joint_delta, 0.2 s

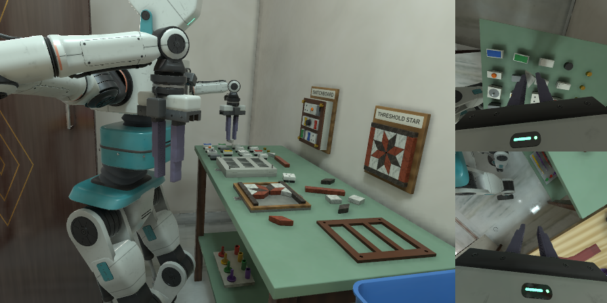R joints 128 82 -109 133 -73 101 -25, 300 -330 180, 0 0 -100, 97 -25 0, 33. L joints 106 127 -98 108 82 -97 -59, 165 614 73, 1 0 -100, 65 76 1, 26. Torso joints 341. Base. Camera 593 -890 392, -27 93 -25, 95 30 6

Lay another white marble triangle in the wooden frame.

L502488508552513484499475 B500500500
